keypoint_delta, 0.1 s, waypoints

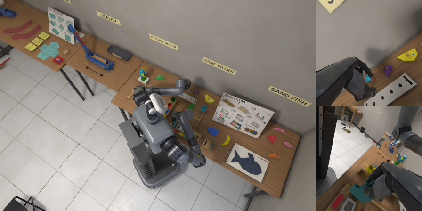R 67 1661 712, 1 100 -2, -86 2 52, 1, tips 17 38 123, 24 56 125, 6 56 124, -14 42 56. L 188 1631 1023, 1 100 -1, -54 -1 -84, 16, tips 17 -24 123, 26 -69 125, 6 -44 75, -13 -40 67. Base. Camera 1798, -4 89 46, 100 5 0

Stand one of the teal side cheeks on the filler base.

R500506499496501504504501499t507541475i498475487m500479488r500500500 L500500499502501506497500499t500500500i500500500m500500500r500500500 B500500499
